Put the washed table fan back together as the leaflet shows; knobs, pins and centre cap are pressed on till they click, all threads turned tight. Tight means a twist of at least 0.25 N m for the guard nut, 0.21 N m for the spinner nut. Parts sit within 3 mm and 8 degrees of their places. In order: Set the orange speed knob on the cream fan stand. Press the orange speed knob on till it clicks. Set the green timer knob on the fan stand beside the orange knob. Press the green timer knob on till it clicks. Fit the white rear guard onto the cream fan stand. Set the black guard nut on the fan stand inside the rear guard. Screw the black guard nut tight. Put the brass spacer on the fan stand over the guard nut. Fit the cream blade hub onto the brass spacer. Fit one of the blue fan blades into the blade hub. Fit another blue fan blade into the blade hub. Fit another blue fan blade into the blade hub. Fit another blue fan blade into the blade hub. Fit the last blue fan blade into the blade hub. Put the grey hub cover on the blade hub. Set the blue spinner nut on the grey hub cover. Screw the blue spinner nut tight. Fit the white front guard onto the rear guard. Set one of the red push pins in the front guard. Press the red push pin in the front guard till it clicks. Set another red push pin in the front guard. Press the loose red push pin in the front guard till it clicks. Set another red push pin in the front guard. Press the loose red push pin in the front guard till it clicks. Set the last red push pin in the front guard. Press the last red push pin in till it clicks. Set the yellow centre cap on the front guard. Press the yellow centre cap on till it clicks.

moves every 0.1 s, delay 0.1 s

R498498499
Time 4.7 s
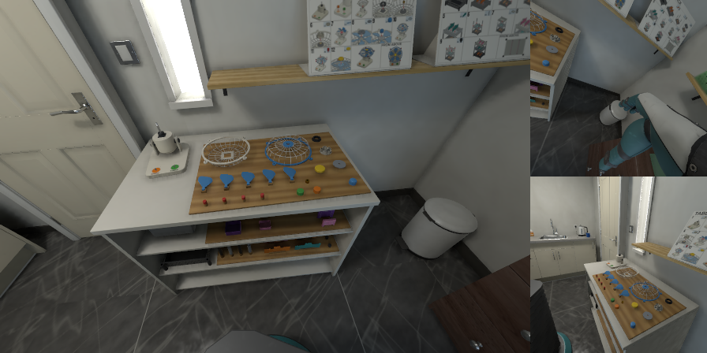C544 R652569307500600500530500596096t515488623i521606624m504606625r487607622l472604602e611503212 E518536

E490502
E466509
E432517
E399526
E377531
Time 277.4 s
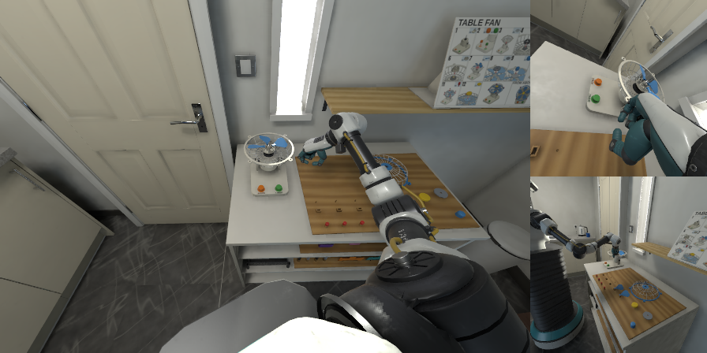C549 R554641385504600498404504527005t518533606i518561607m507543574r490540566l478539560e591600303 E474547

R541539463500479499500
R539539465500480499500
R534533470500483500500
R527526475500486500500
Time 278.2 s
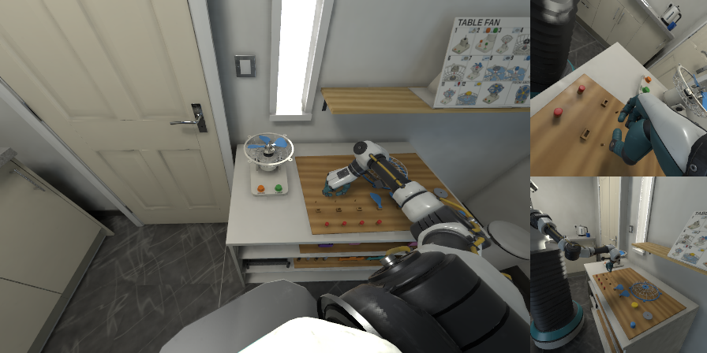C548 R575661367505600501400505491005t518533606i518561607m507543574r490540566l478539560e601596295 E474547

hold
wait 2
R500499500
hold
hold
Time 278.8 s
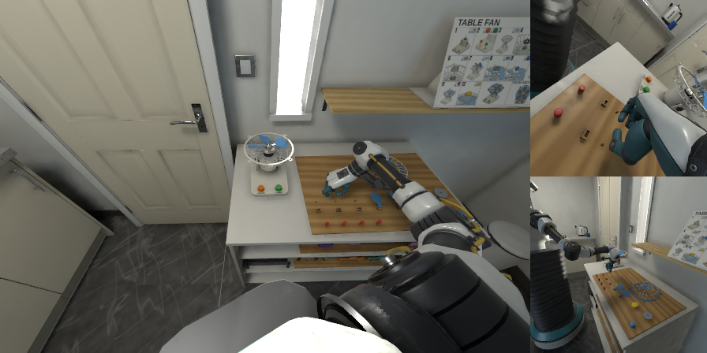C548 R575662367505600500400505492005t518533606i518561607m507543574r490540566l478539560e600596295 E474547

hold
hold
B498496499
B496490497
B493483494
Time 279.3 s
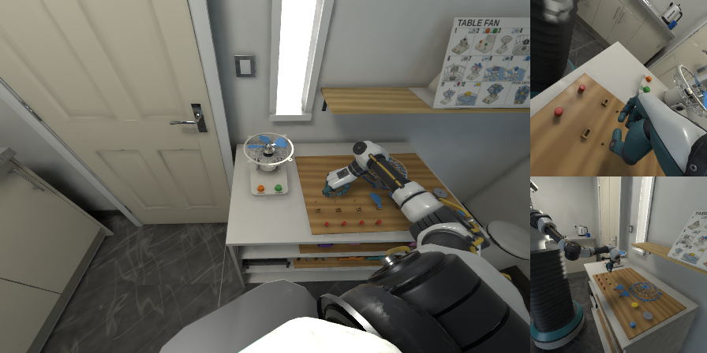C548 R576661367505600500401505492005t518533606i518561607m507543574r490540566l478539560e601596295 E474547

B490477492
B487470490
R500498499 B485466489
B484464488
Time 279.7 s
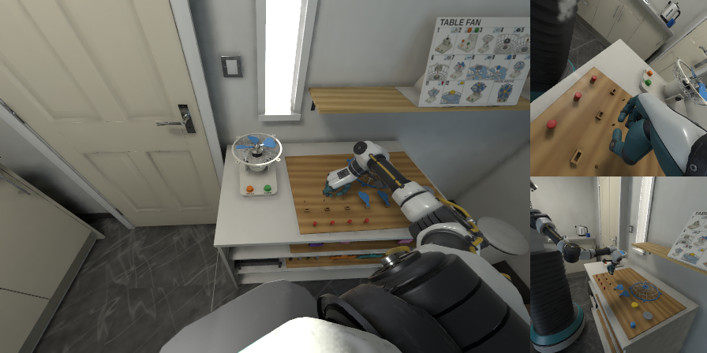C548 R576662367505600500400505492005t518533606i518561607m507543574r490540566l478539560e601596295 E474547

B483463488
B483463488
B485466489
B487469490
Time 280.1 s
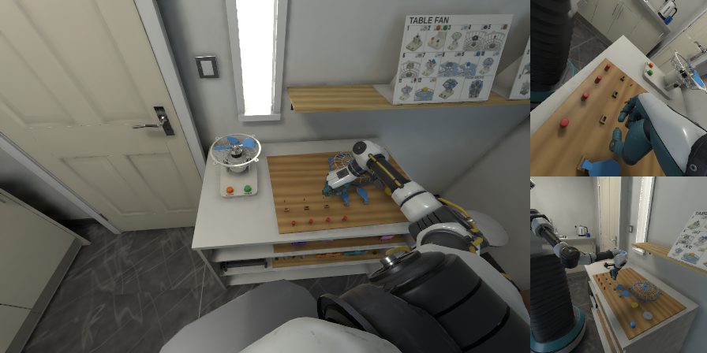C548 R575662368505600500400505492005t518533606i518561607m507543574r490540566l478539560e599596295 E474547

B489474492
B491480494
B494487496
B497494498
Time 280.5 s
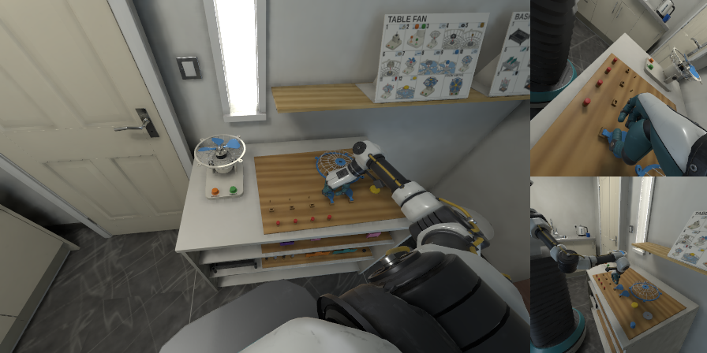C549 R574662367505600500400505492005t518533606i518561607m507543574r490540566l478539560e599596295 E474547

hold
hold
hold
hold
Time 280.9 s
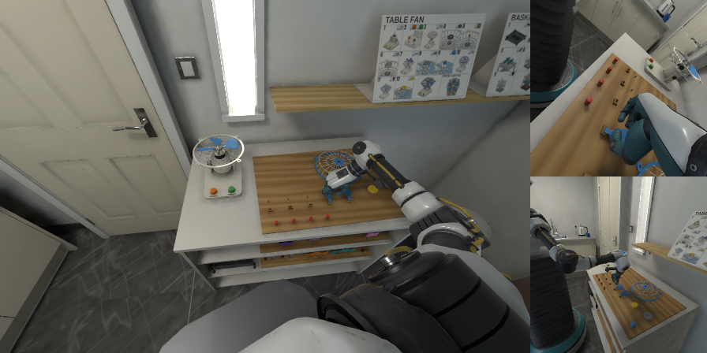C548 R575661367505600501401505491005t518533606i518561607m507543574r490540566l478539560e601596295 E474547

hold
hold
hold
hold
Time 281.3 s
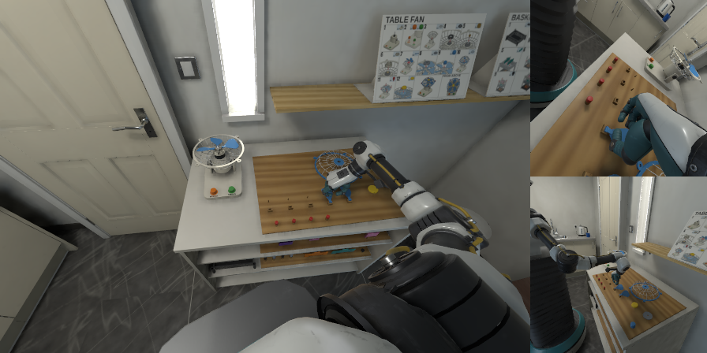C548 R575662368505600500400505492005t518533606i518561607m507543574r490540566l478539560e600597295 E474547

R498505499500501500500
R498512499500502500500
R497517499500503500500
R498515499
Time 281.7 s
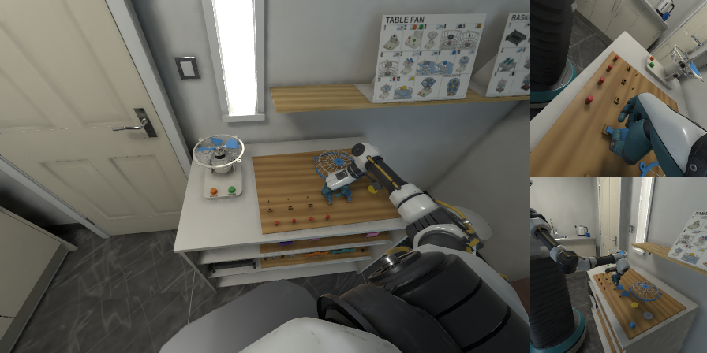C548 R575665368505600500400505493005t518533606i518561607m507543574r490540566l478539560e599598295 E474547

R498510499
hold
hold
hold
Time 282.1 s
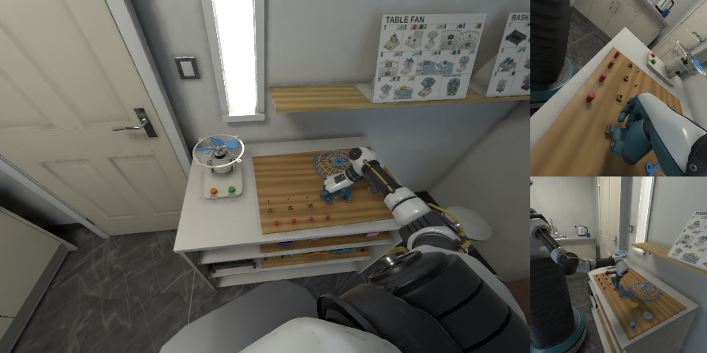C548 R575668368505600500400505494005t518533606i518561607m507543574r490540566l478539560e597601295 E474547

R500504499
R500510499
R499513499
R499511499
R499507499
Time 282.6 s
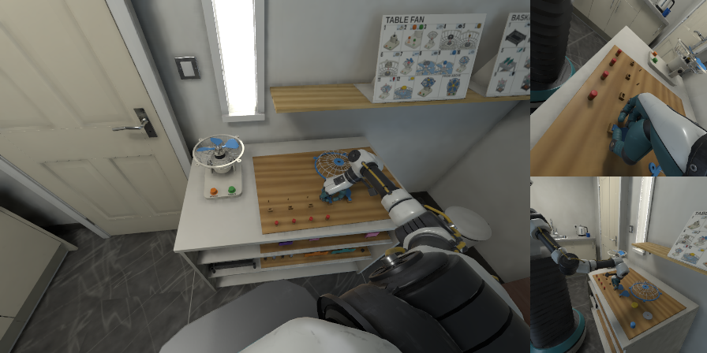C548 R575672368505600500400505494005t518533606i518561607m507543574r490540566l478539560e595603295 E474547

hold
hold
Ri500496500
hold
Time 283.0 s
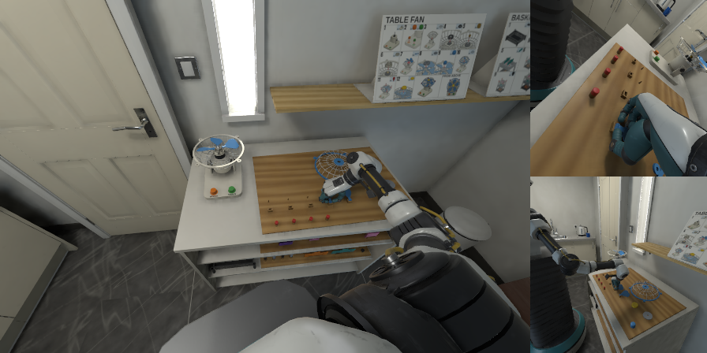C548 R575674368505600500400505494005t518533606i518561607m507543574r490540566l478539560e593604296 E474547

Ri501495500
Rt500501500i500499500
Rt500504498i500498498m500500498r500500499l501500499
Ri500499498m500500497r500500497l501500497
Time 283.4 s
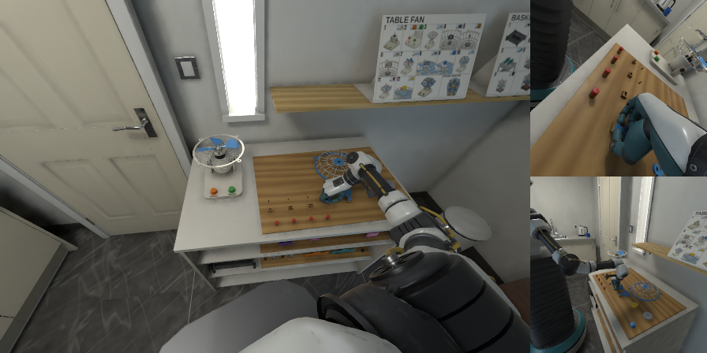C548 R575674368505600500400505494003t518533606i518557607m507543574r490540566l478539560e593604296 E474547

Rt500505499i500497499m500500497
Rm500500497r500500497
Rm500500497r500501498l500500498
Rr500501498
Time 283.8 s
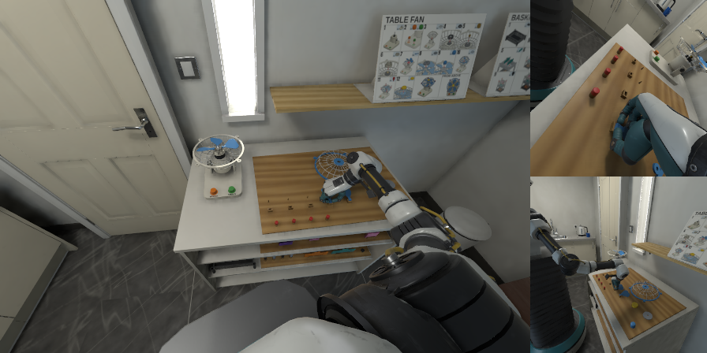C548 R575674368505600500400505494001t517534606i518557607m507544570r490541562l479539557e593604296 E474547

Rl500501498
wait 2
R499498499
R499497499
hold
R499496499
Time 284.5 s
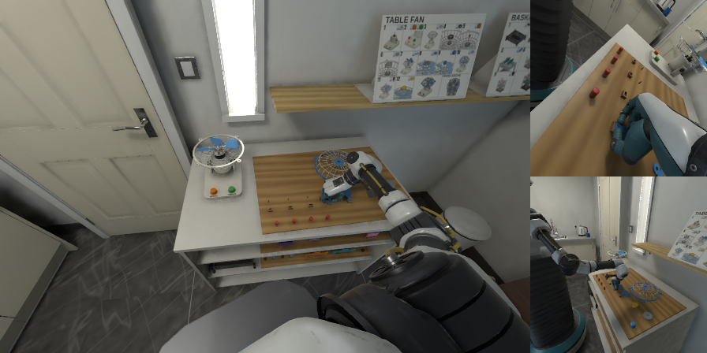C548 R575674368505600500400505494001t517534606i518557608m507544569r490541561l479540555e593604295 E474547

R499495499t501505498i501496498m500500499r500500499
R500489499m500500498
R500480499t501506497i501495497r500501498l500500499
R499469499t501507497i501494497m500501498l500500498
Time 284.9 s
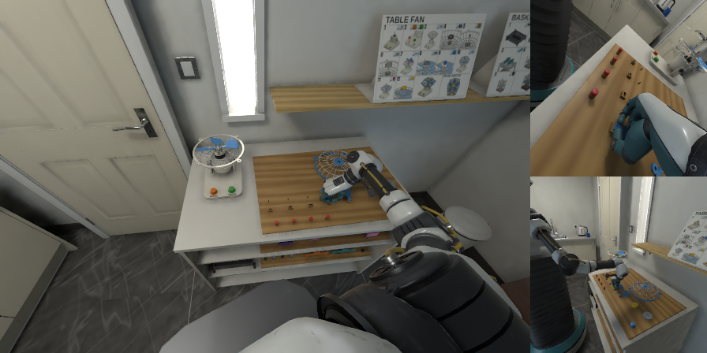C549 R575671367505600500400505494001t518535607i519557608m507544568r490541560l479540555e596602295 E474547

R497460501t501508496m500501498r500501498l500501498
R495460503500504500500i501493497m500501498r500501498
R492467506500511499500
R489475508500518499500t501509496i502492496m500500498r499501498l500500499
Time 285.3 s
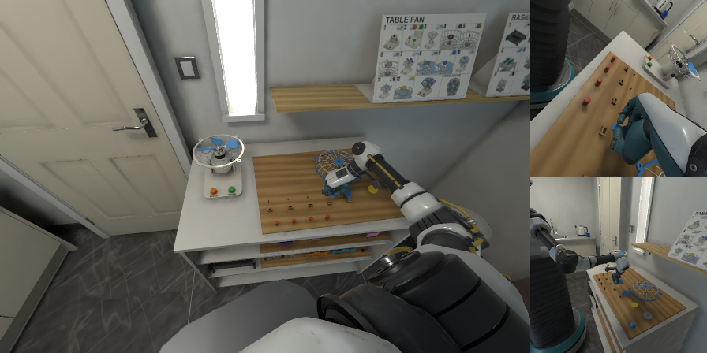C548 R574658369505600500400505497001t518535607i518557608m507545565r490543558l478541553e603594294 E474547

R486479510501521499500
R485481512501522499500
R484481513501523499500
R484481513501523499500
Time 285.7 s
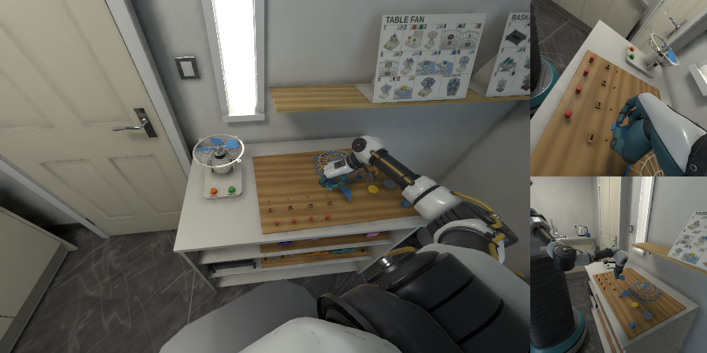C548 R569651373507600499403507524001t518535607i520557608m507545564r489543556l478541552e606589293 E474547

R483481513501523499500
R484482512501522499500
R484481513501523499500
R484481513500523499500
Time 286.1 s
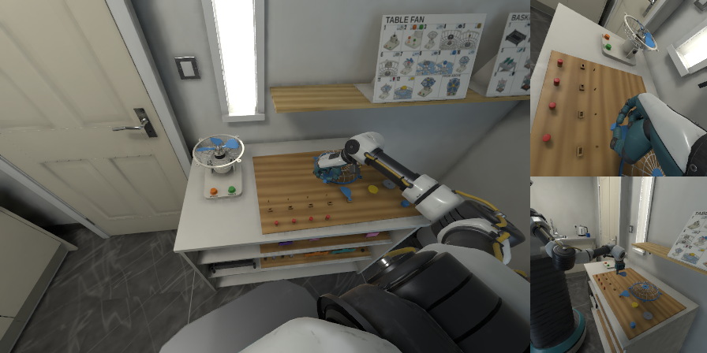C548 R564645377508600498412508547001t518535607i520557608m507545563r489543556l478541552e607589293 E474547

R483481513500523499500
R483481513500523499500
R484481513500523499500
R484481513500523499500
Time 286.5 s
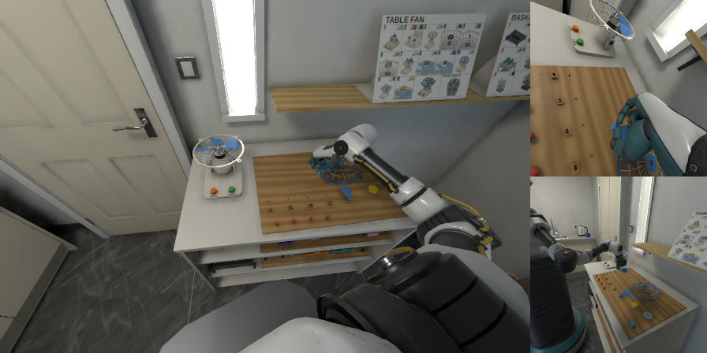C548 R558638383508600495433509573001t518535607i520557608m507545563r489543556l478541552e600597295 E474547

R484481513500523499500
R484482513500522498500
R485482513500522498500
R488485510500517499500
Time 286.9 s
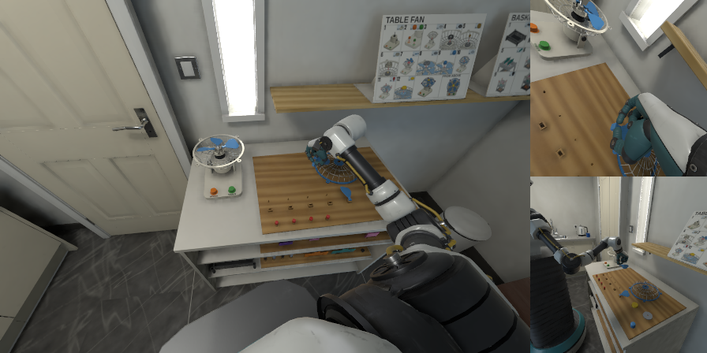C548 R552632388508599492457510590001t518535607i520557608m507545563r489543556l478541552e585607300 E474547

R493491505500510499500
hold
hold
hold
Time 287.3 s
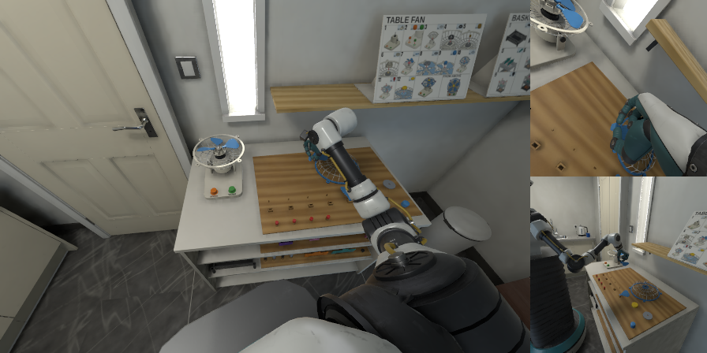C549 R550629390507599491469511594001t518535607i520557608m507545563r489543556l478541552e580609302 E474547

B500501501
B503505510
B507513527
B511522546
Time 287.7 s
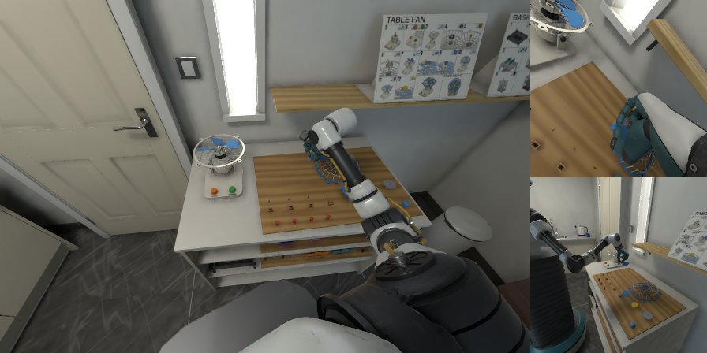C548 R550629390507599491468510594001t518535607i520557608m507545563r489543556l478541552e576609304 E474547

B514529559
B516531564
B515529561
B512524550
